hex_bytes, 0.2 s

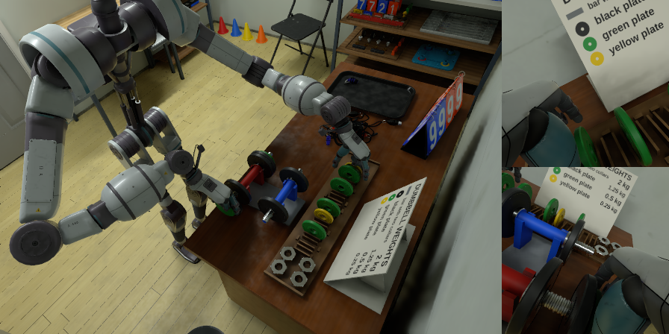R -184 991 681, 8 99 10, 81 0 -59, 56, tips 18 6 153, 22 110 155, 9 56 79. L 303 1005 823, -9 99 -12, -82 0 58, 73, tips 21 5 153, 22 -121 154, 9 -55 92. Base. Camera 1090, -7 75 65, 100 9 0

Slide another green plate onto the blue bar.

8C7809816800800800A6881280D7FD8008008008008008007E47FC8AA8008008006428008008008008008008008008008007FB7FE
